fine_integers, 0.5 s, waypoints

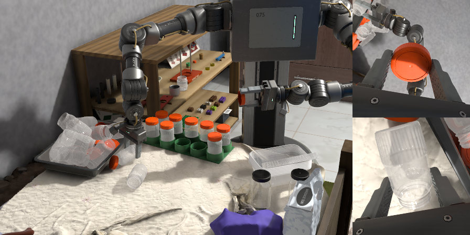R 434 -590 37, -13 -12 -98, -63 -76 18, 55. L 443 -155 267, 18 -98 0, 32 5 95, 54. Base. Camera 1943 -280 923, -90 -7 -44, -6 100 -5
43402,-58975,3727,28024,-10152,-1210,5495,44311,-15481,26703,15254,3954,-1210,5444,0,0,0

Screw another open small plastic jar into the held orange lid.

44177,-55938,11158,27680,-11610,-962,4544,44299,-15466,26716,15245,3955,-1207,4464,3,0,-4
